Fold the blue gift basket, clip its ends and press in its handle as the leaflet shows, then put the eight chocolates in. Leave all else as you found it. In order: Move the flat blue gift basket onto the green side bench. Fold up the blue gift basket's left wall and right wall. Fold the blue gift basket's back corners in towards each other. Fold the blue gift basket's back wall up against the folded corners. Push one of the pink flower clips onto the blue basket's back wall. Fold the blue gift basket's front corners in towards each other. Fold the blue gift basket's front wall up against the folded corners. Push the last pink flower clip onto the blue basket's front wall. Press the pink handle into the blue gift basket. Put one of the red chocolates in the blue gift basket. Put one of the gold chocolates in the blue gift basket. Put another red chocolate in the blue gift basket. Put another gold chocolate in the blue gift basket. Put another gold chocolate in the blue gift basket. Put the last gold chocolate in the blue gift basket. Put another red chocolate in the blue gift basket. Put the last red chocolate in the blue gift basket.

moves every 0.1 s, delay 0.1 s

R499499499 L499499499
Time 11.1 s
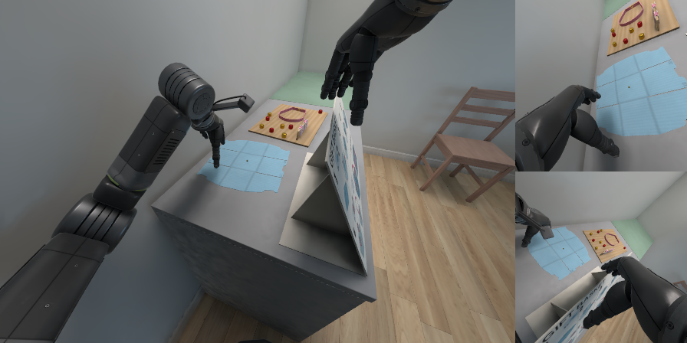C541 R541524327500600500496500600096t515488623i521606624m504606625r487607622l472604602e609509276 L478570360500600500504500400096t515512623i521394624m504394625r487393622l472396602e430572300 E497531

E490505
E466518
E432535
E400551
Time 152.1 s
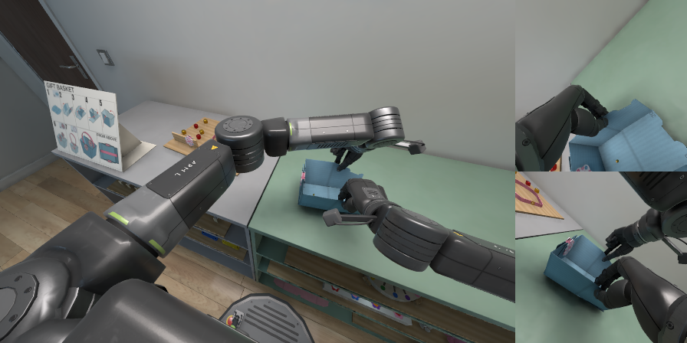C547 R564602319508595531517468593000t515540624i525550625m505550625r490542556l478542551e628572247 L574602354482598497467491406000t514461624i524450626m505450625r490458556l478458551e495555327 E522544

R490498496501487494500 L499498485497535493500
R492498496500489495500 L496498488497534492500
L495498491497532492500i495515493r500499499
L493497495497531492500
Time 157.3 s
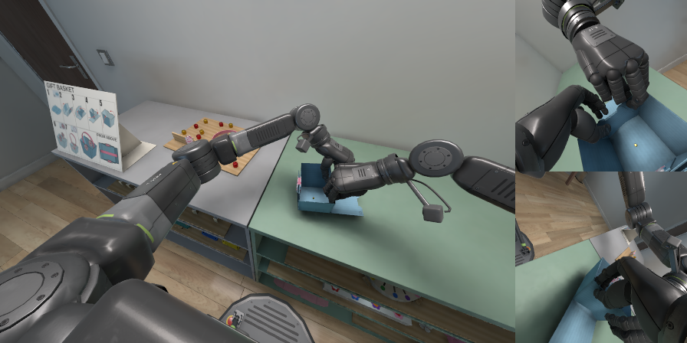C547 R558600323492596526401490507000t516540624i525551625m508550625r490543556l478542551e630553249 L565602339513598485409517537016t515474625i524442625m506443625r490460566l478461559e466574334 E522544

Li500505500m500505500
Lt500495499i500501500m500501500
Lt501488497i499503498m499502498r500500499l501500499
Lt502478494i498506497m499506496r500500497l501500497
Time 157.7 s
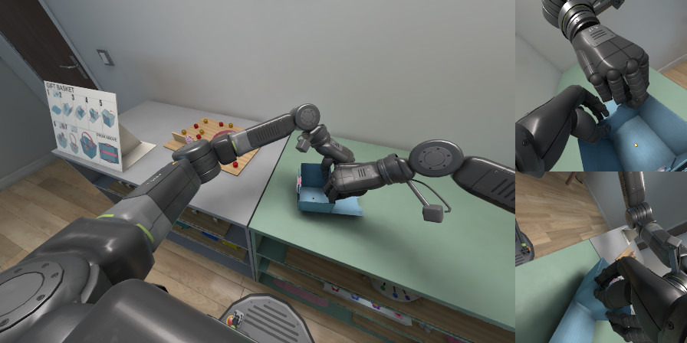C547 R558600323492596526401490507000t516540624i525551625m508550625r490543556l478542551e630553249 L565602339513598485409517537011t515474625i524447625m507449625r490460566l478461559e466574334 E522544

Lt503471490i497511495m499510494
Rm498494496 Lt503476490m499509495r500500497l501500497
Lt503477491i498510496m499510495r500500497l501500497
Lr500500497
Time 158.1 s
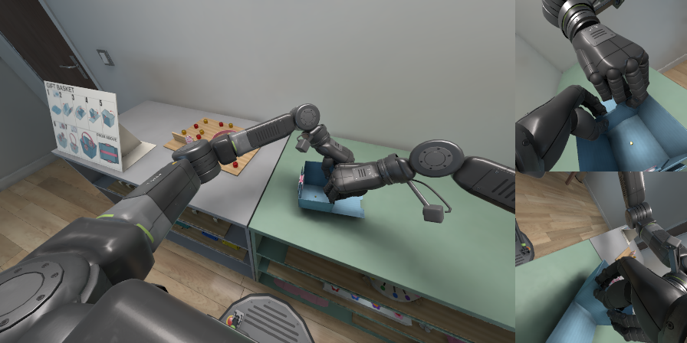C547 R558600323492596526401490507000t516540624i526551625m507549625r490543556l478542551e630553249 L565602339513598485409517537000t515464623i522450624m505451623r490460563l479461556e466574334 E522544

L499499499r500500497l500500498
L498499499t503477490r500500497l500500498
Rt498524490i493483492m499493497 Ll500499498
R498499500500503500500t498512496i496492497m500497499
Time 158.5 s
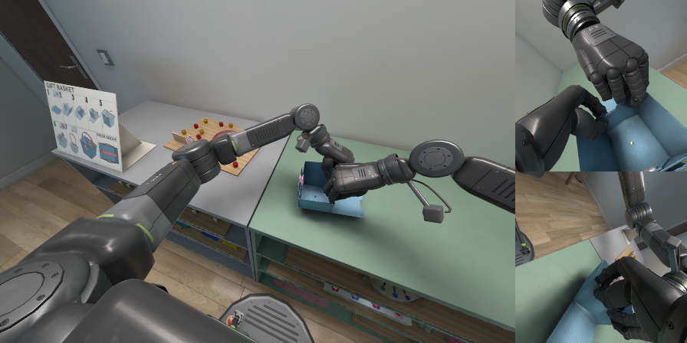C547 R558600323492596526401490507000t516540624i526551625m506549624r490543556l478542551e630553249 L565602339513598485409517537000t515464623i522451624m507452623r491460560l479461554e466574334 E522544

R498499500501509502500t500499500i499500500m500500499 Li498510495r499499498l500499499
R499499499502513503500i500501500m500501500e504495491
R500499499502514504500t499498499i501501499m500501499
R500499499501513503500t499498500i501502500m500502500 Lr500499499l500499499
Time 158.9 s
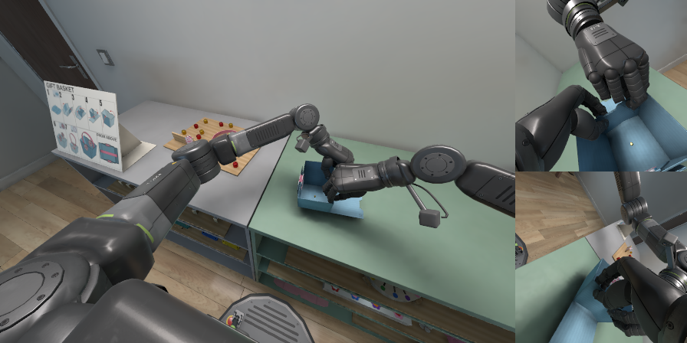C547 R558600323493596527402488515000t517538624i525553626m507551625r490543556l478542551e631552247 L565602339513598485409517537000t515464623i522451624m507452624r490460558l479460552e466574334 E522544

R499500499501513503500t499497500i500504500m500503499
R499494499501510502500t499491500i500510500m500512500r500500503l500499501
R498487499t499491500i500510500r500499504l501498505 Lm498510494r500498499l500499500
R499481500t499494500i499507500r500496505l500498504
